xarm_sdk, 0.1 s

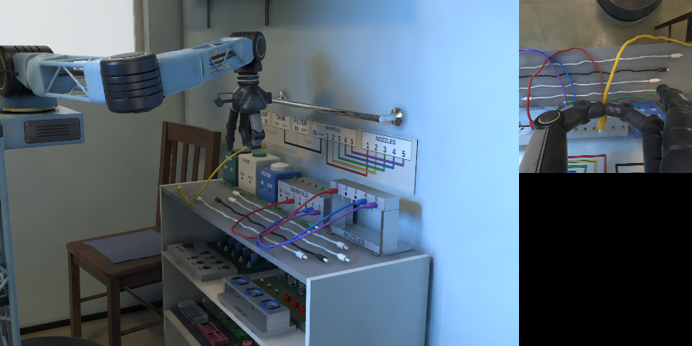R 591 -273 205, 5 0 -100, 18 98 1, 0, tips 0 -11 158, 30 95 176, 0 6 160, -30 94 177. Camera -270 -1702 491, 52 83 -21, 85 -53 0
arm.set_servo_cartesian([591.2, -273.2, 205.4, 179.5, 2.6, 169.8])
arm.set_gripper_position(0)
arm.move_thumb(0.0, -11.1, 157.6)
arm.move_index(30.3, 94.5, 176.4)
arm.move_middle(0.0, 6.2, 159.7)
arm.move_ring(-30.3, 94.2, 176.5)

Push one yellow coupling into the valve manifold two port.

arm.set_servo_cartesian([598.3, -292.8, 156.5, 179.9, 1.1, 171.9])
arm.move_thumb(0.0, 6.6, 145.4)
arm.move_index(30.3, 94.2, 176.3)
arm.move_middle(0.0, -21.9, 137.8)
arm.move_ring(-30.3, 93.7, 176.0)
